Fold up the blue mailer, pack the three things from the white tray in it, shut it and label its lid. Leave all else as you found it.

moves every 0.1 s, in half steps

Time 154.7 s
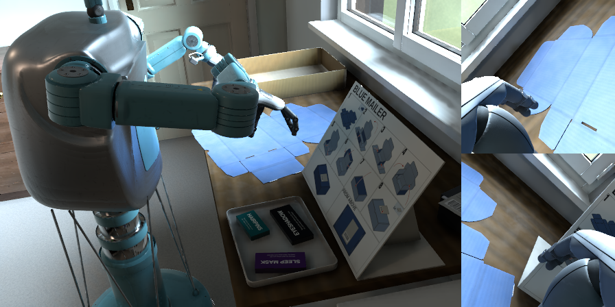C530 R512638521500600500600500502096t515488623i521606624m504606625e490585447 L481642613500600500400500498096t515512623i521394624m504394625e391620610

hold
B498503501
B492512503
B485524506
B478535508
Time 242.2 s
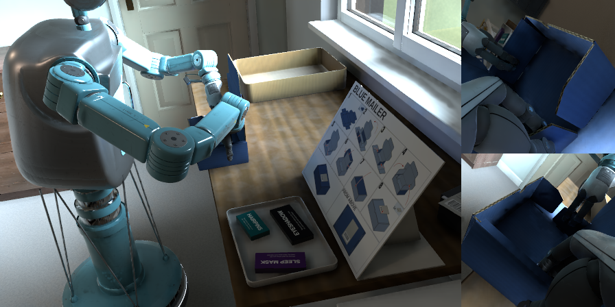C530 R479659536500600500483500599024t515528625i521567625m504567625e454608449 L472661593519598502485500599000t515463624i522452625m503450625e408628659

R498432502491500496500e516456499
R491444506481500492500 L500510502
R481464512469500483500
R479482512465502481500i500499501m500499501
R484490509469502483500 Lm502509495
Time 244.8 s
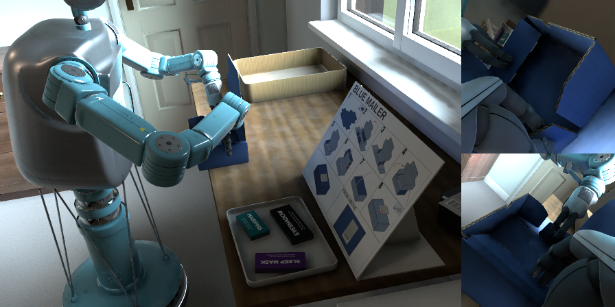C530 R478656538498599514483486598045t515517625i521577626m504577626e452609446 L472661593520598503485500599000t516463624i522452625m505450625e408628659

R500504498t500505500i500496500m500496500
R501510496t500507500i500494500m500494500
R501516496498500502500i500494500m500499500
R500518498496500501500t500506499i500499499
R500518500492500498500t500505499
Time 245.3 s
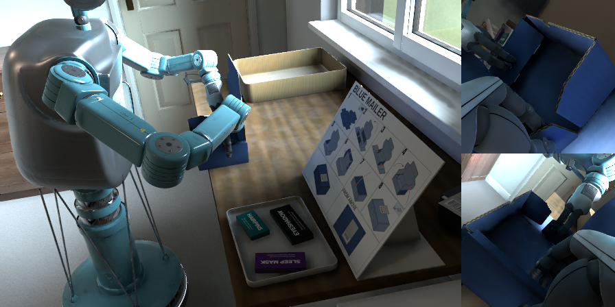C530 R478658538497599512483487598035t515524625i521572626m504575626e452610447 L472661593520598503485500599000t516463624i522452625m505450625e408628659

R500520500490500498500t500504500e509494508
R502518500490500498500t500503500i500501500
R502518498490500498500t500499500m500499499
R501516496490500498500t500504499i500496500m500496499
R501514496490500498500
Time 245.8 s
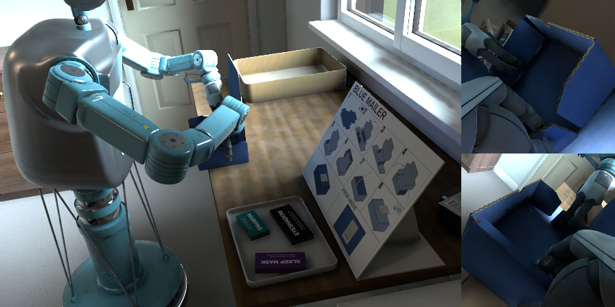C530 R478663537499600504483496599033t516527624i521575625m504575625e454609449 L472661593520598502485500599000t516463624i522452625m505450625e408628659

R501512494492500498500t500504499
R502510492494500499500
hold
hold
R501508494498500502500
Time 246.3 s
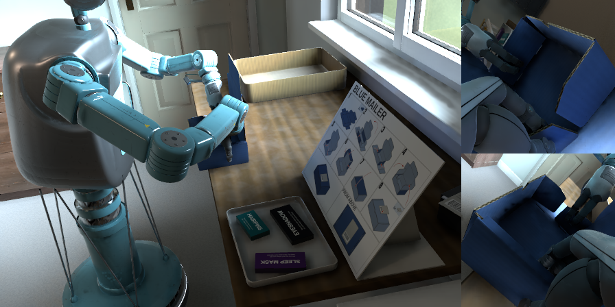C530 R479663537500600501483499599028t516531623i521574625m504574625e454609449 L472661593520598502485501599000t515463624i522452625m505450625e408628659

hold
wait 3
Rt500506501i500495500m500495500
Ri500492501m500491502 Lt507469485i496524486m500511494
Rt500508501
Rt501512499
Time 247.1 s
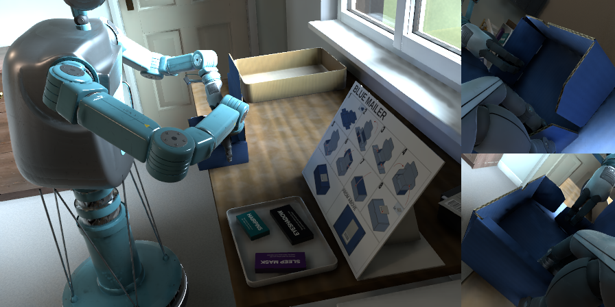C530 R479663537500600501483499599024t516532625i522572627m504572627e454609449 L472661593520598502485501599000t516463624i521452625m507450625e408628659

Rt501517497 Lm498513492
Rt501520494m500493499
Rt500516495i500493499
R500510498t499511496 Lt507469485m499511494
hold
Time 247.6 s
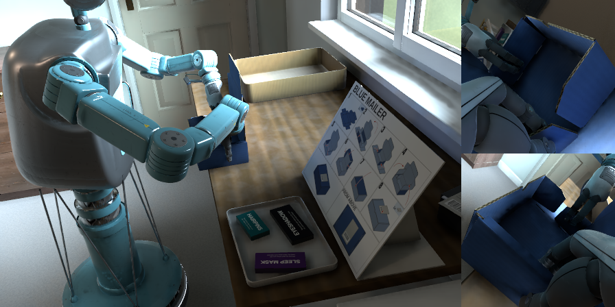C530 R479663536500600501483499599022t515535626i522572627m503572628e454609449 L472661593520598502485500599000t516463624i521452625m504450625e408628659

Lm500509495
Lm502507497
hold
Rt500508497i499488497m501491496
Rt502522492i499479495m501486495 Lm501509495
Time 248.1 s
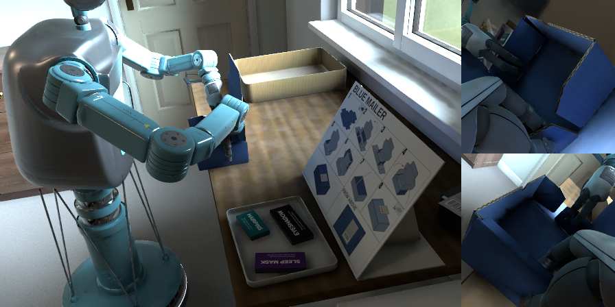C530 R479663536500600501483499599022t515534625i522571627m504571628e454609449 L472661593520598502485500599000t516463624i521452625m504450626e408628659

R501506496t504535484i498472491m501483494
R501504496t505539480i498471489m501483493
R500500498m501484494
Rt505537481
R500498498t505536482
hold
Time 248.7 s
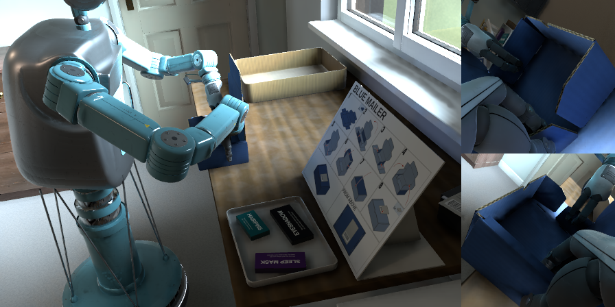C530 R478663536500600500483500599017t515536625i519568626m504569626e454609449 L472661593519598502485501599000t516463624i521452625m503450625e408628659

R502498498
hold
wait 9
R500500498502500500500
R500500498506500501500
R500500498510500502500
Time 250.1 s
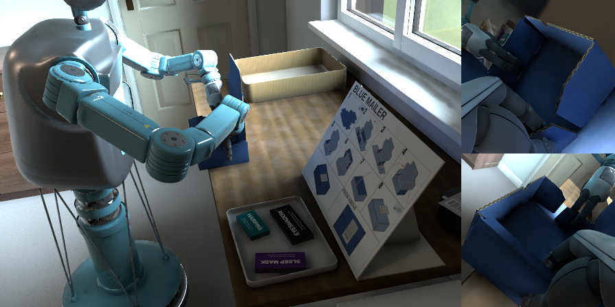C530 R479663536499600502483498598017t514536625i519568626m504569626e454609449 L472661593519598502485501599000t516463624i521452625m503450625e408628659

R501498496512500502500
R501498496514502503500
R501498496514502503500
R502498498512500500500
R502498498510500500500
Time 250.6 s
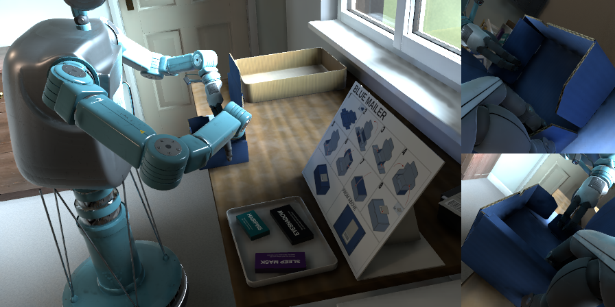C530 R479663536498599513483487598016t514537624i519568626m505569627e451611446 L472661593519598502485501599000t516463624i521452625m503450625e408628659

hold
hold
hold
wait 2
Ri503492500m499489499
Ri503490499m499488498
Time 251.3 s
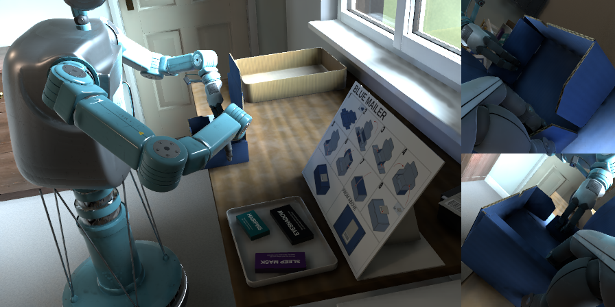C530 R479662535498599515483485597017t514537624i520569627m504569627e450612445 L472661593519598502485501599000t516463624i521452625m503450625e408628659

Rm500486497
Rt505533483i500486498
Rt505532483i500487498m500484495
Ri501488499
hold
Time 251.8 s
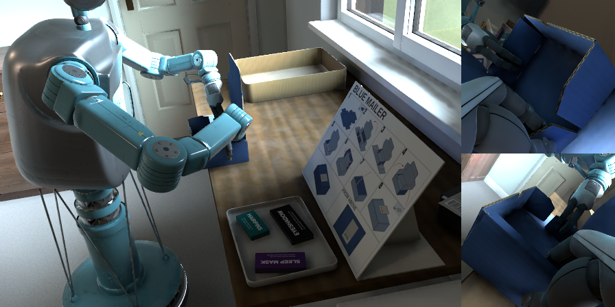C530 R479662535498599515483484597017t515539624i523571629m504571629e450612445 L472661593519598503485500599000t516463624i521452625m503450625e408628659

Lt506469485
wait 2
Rt502517493i500494499m500492498
Rt501500500i499500500m500499500
Rt500499500i500501500m500501500
Rt500500499i500501500m500501500
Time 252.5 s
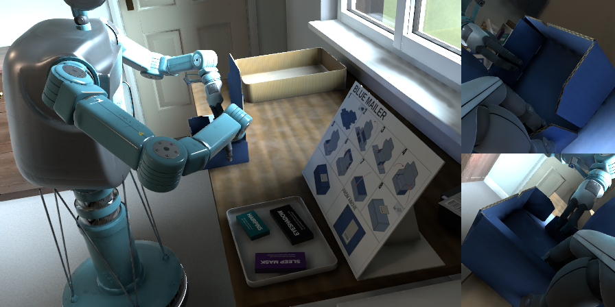C530 R479662536498599515483484597023t515535625i523573629m504573629e450612445 L472661593519598502485501599000t515463624i521452625m503450625e407628659

Rt500501499i500502499m500502499
Rt500500499i500502499m500502499
Rt500492500i499505498m500504498
Rt500485500i498504497m500506497
Ri497501496m500504496
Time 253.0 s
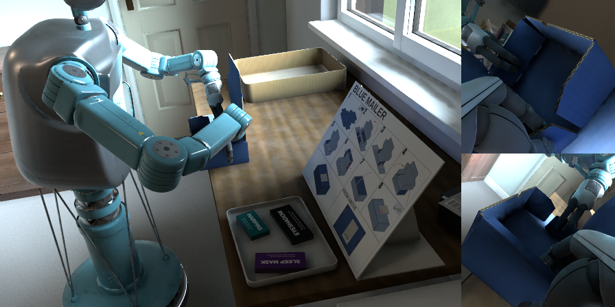C530 R479662536498599515483485597039t515524625i522578626m504579626e450612445 L472661593519598502485500599000t515463624i521452625m503450625e408628659

Rt500494500i498497497
R500502500i499495498m500498500
R500504500496500501500i500494499m500496501
R500506500494500501500i500494500m500494501
R502508500492500498500i500494500m500494500
